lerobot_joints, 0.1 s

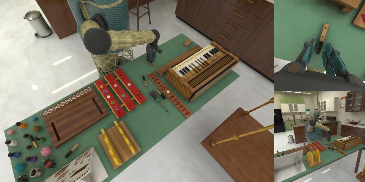R joints 124 29 58 132 105 61 103, 500 -24 34, -1 0 -100, -22 -98 0, 32. Torso joints 456. Base. Camera 904 -714 890, -31 38 -87, 79 62 -1
{"j1.pos": 123.9, "j2.pos": 29.4, "j3.pos": 57.8, "j4.pos": 132.1, "j5.pos": 104.9, "j6.pos": 61.0, "j7.pos": 102.8, "grip.pos": 28, "t1.pos": 455.9, "forward.pos": 0.0, "left.pos": 0.0, "turn_left.pos": 0.0}

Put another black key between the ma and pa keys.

{"j1.pos": 123.9, "j2.pos": 29.3, "j3.pos": 57.8, "j4.pos": 132.0, "j5.pos": 104.9, "j6.pos": 61.0, "j7.pos": 102.9, "grip.pos": 6, "t1.pos": 455.9, "forward.pos": -0.1, "left.pos": 0.0, "turn_left.pos": 0.0}
